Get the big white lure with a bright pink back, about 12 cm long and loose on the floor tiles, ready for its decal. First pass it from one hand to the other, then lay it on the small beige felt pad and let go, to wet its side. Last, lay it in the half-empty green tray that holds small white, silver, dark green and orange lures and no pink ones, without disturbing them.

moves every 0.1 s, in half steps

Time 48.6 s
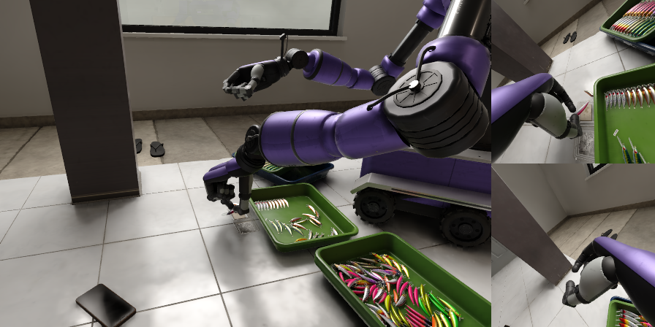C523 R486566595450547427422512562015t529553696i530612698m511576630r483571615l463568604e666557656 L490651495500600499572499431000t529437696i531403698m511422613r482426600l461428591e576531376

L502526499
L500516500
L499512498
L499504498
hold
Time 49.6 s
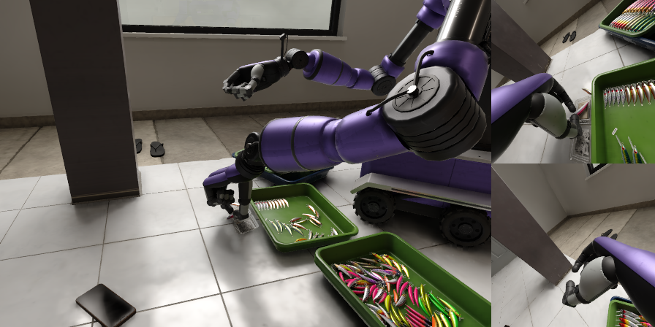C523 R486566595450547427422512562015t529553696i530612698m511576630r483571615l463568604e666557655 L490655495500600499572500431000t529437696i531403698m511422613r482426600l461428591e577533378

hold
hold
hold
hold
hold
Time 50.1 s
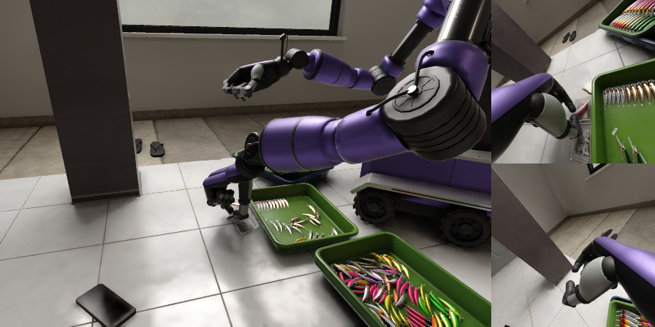C523 R486566595450547427422512562015t529553696i530612698m511576630r483571615l463568604e666557656 L490655495500600499572500431000t529437696i531403698m511422613r482426600l461428591e577533378

hold
hold
hold
hold
hold
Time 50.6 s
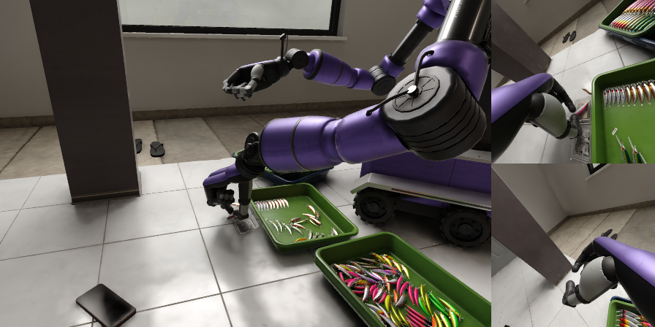C523 R486566595450547427422512562015t529553696i530612698m511576630r483571615l463568604e666557656 L490655495500600499572500431000t529437696i531403698m511422613r482426600l461428591e577533378

Rm499500500
hold
Ri501500500
hold
hold
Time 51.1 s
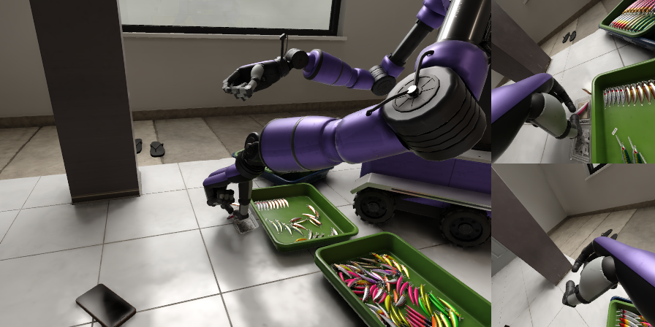C523 R486566595450547427422512562015t529553696i531612698m510576630r483571615l463568604e666557656 L490655495500600499572500431000t529437696i531403698m511422613r482426600l461428591e577533378

hold
hold
hold
hold
Ri499500500
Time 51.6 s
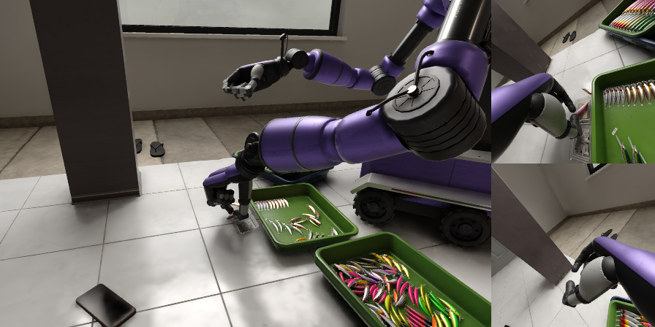C523 R486566595450547427422512562015t529553696i531612698m510576630r483571615l463568604e666557656 L490655495500600499572500431000t529437696i531403698m511422613r482426600l461428591e577533378

hold
Rm501500500
hold
hold
Ri499499500 L502498499
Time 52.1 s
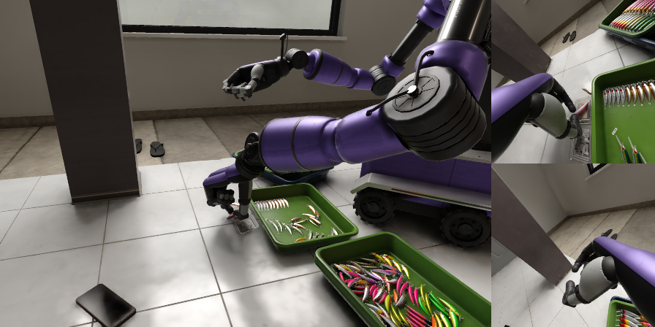C523 R486566595450547427422512562015t529553696i530612698m511576630r483571615l463568604e666557656 L490655495500600499572500431000t529437696i531403698m511422613r482426600l461428591e577533378

L502496499
L502494499
L500494500
hold
hold
hold
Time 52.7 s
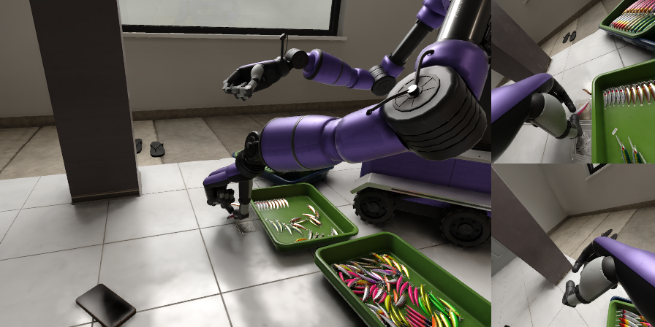C523 R486566595450547427422512562015t529553696i530612698m511576629r483571615l463568604e666557656 L490654495500600499572500431000t529437696i531403698m511422613r482426600l461428591e577532378

L502496499
hold
Lt500498499i500503499
Lt500499500i500501500
Lt500501500i500499500
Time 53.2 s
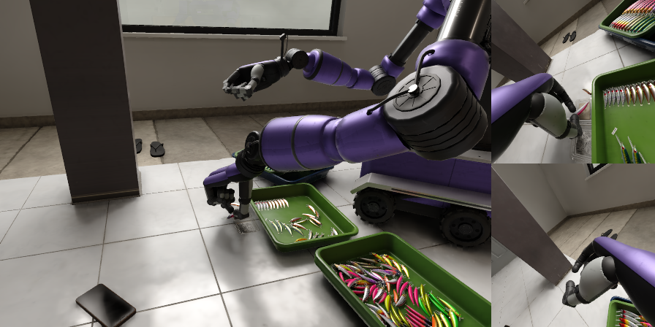C523 R486566595450547427422512562015t529553696i530612698m511576629r483571615l463568604e666557656 L490654495500600499572500431000t529437696i531403698m511422613r482426600l461428591e577532378

Lt500503500i500497500
Lt500504500i499496500
Lt500508500i499491500m500500504r500501503l500501503
Lt500508500i498489500m500499507l501503505
Li499491500m500500508r500503511l502504506
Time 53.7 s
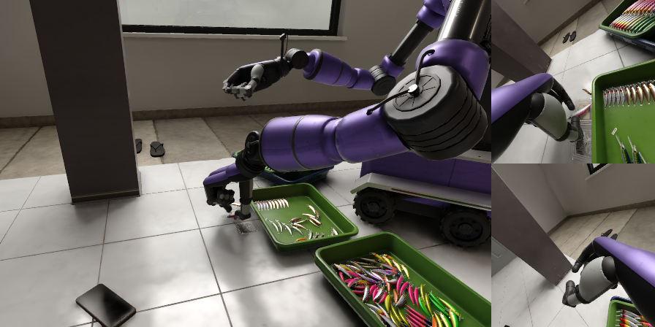C523 R486566595450547427422512562015t529553696i530612698m511576629r483571615l463568604e666557656 L490654495500600499572500431012t529445696i530392698m511422618r482427603l461430595e577532378

L500498500t500502499m499499507l502503506
Lr500502508l502502505
Lm500500504l501500503
Lm500500504r500500504l501500503
Lr500500503
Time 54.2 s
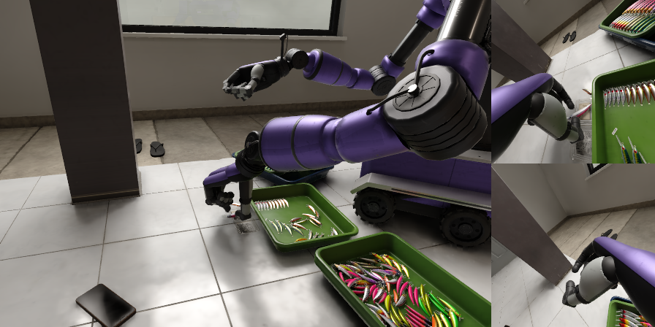C523 R486566595450547427422512562015t529553696i530612698m511576629r483571615l463568604e666557656 L490654495500600499572500431015t529446695i530389698m511422625r483430613l463433601e577532378

L500492500m500500503l500500503
L502484499m500501503l500499502e486494503
L502478499e487490500
L500476500m500501502e489494501
L501472502m500500502e489494501
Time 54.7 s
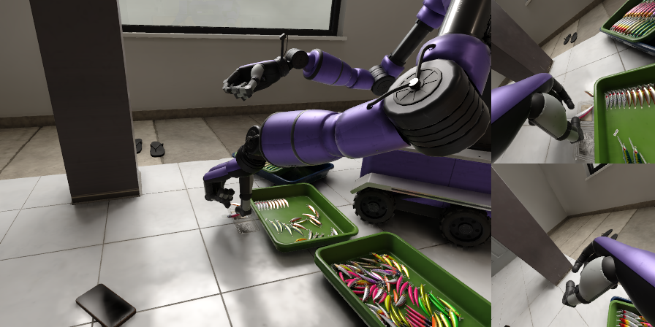C523 R486566595450547427422512562014t529553696i530612698m511576629r483571615l463568604e666556656 L490649495499600500572500431014t529446695i530389698m511424629r483430615l462432604e576530376

L502472499e488492499
L500474500e489494501
L501482502e489498506
Le491502509
hold
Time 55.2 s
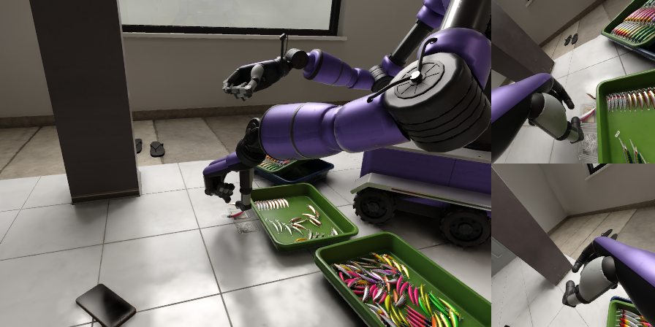C523 R486566595450547427422512562014t529553696i530612698m511576629r483571615l463568604e666556656 L490645495499600499572500431014t529446695i530389698m511424630r483430615l462432604e575527374

hold
hold
hold
Ri500500499
hold
hold
L499500498
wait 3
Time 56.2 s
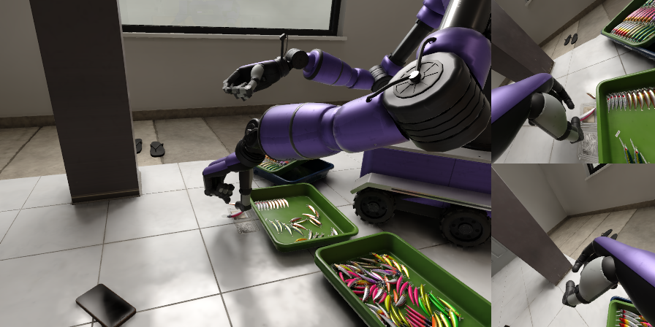C523 R486566595450547427422512562015t529553696i530612698m511576630r483571615l463568604e666556655 L490645495500600499572500431014t529446695i530389698m511424630r483430615l462432604e574527374

L502506499500498500500
L503516496500496500500
L504526495502494499500
L503530496503492501500
L502528499501494502500
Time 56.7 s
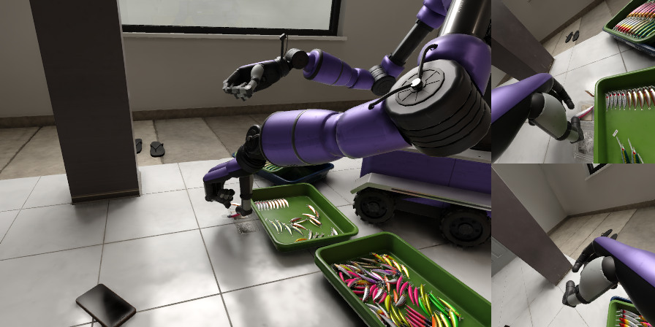C523 R486566595450547427422512562015t529553696i530612698m511576630r483571615l463568604e666556655 L490650494501600500575500434014t529446695i530389698m511424630r483430615l462432604e577531376

L502526499
L500516500
L499510498
hold
hold
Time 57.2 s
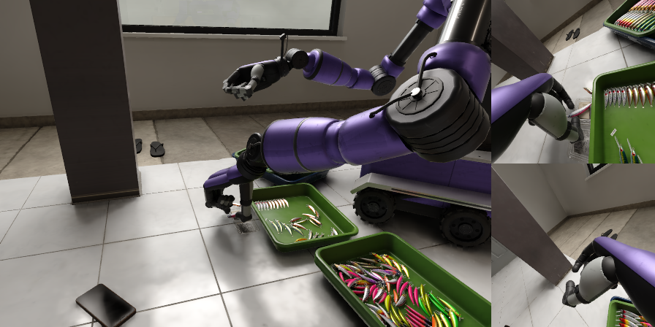C523 R486566595450547427422512562015t529553696i530612698m511576630r483571615l463568604e666556655 L490655494500600500575500434014t529446695i530389698m511424630r483430615l462432604e578533378

hold
hold
hold
Lt500496500i500504500
Lt500495500i500505500
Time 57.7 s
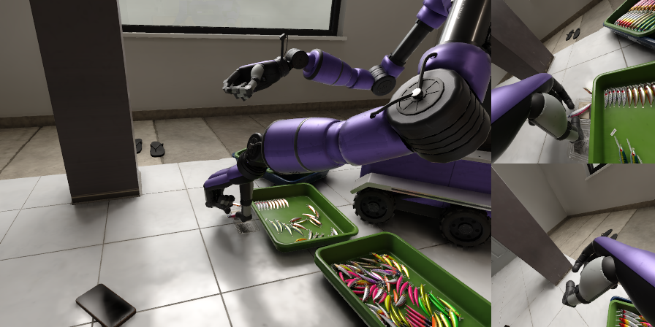C523 R486566595450547427422512562015t529553696i530612698m511576630r483571615l463568604e666556655 L490655494500600500576500434011t529444695i530391698m511424630r483430615l462432604e579533378

hold
Li501505500
Li501505500
Lt500499501i501505500
Lt500498501i500505500
